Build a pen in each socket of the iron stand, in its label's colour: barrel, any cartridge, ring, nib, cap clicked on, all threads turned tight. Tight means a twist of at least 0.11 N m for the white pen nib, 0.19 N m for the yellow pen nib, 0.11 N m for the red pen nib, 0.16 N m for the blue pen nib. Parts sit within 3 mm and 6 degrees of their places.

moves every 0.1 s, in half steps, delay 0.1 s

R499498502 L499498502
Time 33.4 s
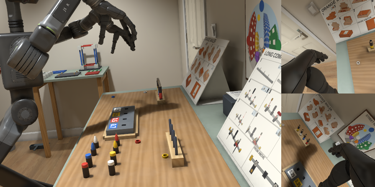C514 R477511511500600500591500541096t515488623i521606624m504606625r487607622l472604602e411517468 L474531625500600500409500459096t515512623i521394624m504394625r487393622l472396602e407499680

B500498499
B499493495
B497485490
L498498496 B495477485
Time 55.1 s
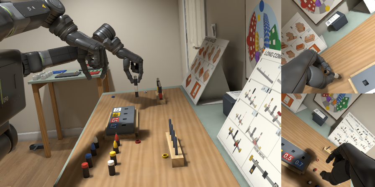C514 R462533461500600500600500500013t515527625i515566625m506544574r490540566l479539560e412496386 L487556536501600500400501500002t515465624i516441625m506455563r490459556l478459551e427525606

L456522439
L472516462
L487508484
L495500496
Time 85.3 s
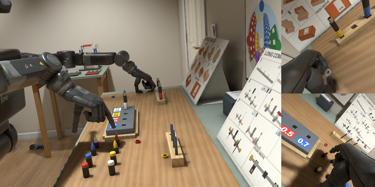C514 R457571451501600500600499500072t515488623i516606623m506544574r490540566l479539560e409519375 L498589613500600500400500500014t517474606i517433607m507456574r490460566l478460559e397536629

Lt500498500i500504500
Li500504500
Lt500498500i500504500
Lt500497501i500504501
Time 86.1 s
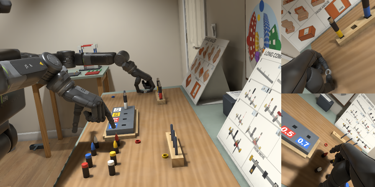C514 R457571451501600500600499500072t515488623i516606623m506544574r490540566l479539560e409519375 L498589613500600500400500500006t517469606i518439607m507456573r490460565l479460559e397536629

L496458492r500499498l500500498
L493430477m500500498r500499498
L486422448t500499500
L479434421t500499500i500501500
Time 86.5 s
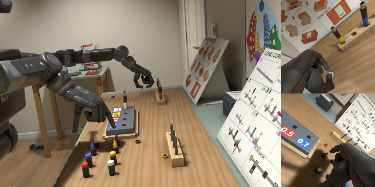C514 R457571452501600500600499500072t515488623i516606623m506544574r490540566l479539560e409519375 L497581610500600500400500500004t517468606i518441607m507456570r490459563l479460556e396534629

L480456420t500496501i500503501m500500504r500501504l500501503
L488480452t500495500i500504501
Li500505500r500500503
L498498499i501505500
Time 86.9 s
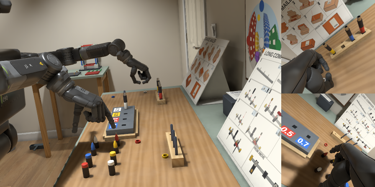C514 R457571451501600500600499500072t515488623i516606623m506544574r490540566l479539560e409519375 L494574597500600500400500500000t517463606i519444608m507456573r490460566l478461559e398533628

L497498500500500500500t500498500i500504500
Li500503500
Lt500497500
Lt500496500
Lt501500500i500501499
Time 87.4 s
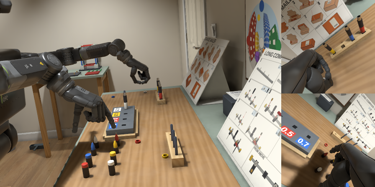C514 R457571451501600500600499500072t515488623i516606623m506544574r490540566l479539560e409519375 L494574597500600500400500500000t517461607i519448608m507456574r490460566l478461559e397533628

Lt501499499i501503498m500500499r500500499l501499499
Lm500500498r500500497l501499498
Lm500500497
Li500502499r500500498l500500498
Lm500500498r500499498
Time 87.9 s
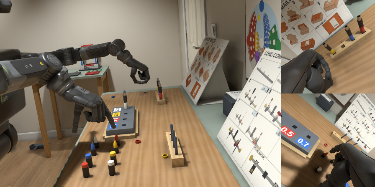C514 R457571451501600500600499500072t515488623i516606623m506544574r490540566l479539560e409519375 L494574597500600500400500500000t518461606i520449608m507456571r490460564l479460557e397533628

hold
hold
hold
Lt500498499
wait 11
Lt500499499i500501499
hold
hold
hold
hold
Li500502499
hold
hold
hold
hold
hold
L503510518t500499500i500500499
L509524540t500505501i499493500m499500502r500501502l500500501
L514536560t500511501i498486500m499501503r500500502l500500502
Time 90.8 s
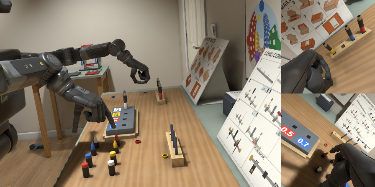C514 R457571451501600500600499500072t515488623i516606623m506544574r490540566l479539560e409519375 L494574598500600500400500500000t517461606i519449608m507456570r490459562l479461556e397533629

L515538561t500513500i498485500m500501503r500500502l500501502
L513536551t500509500m500500502r500500502l500500502
L508530535
L502516517t500501500m500499501
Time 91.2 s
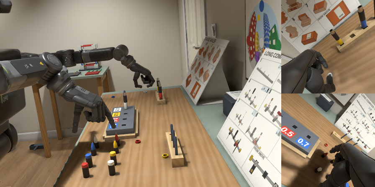C514 R457571452501600500600499500072t515488623i516606623m506544574r490540566l479539560e409519375 L497583610500600500400500500013t517473606i517433607m506457573r490459565l478461559e397535629

Lr500500501
hold
hold
hold
hold
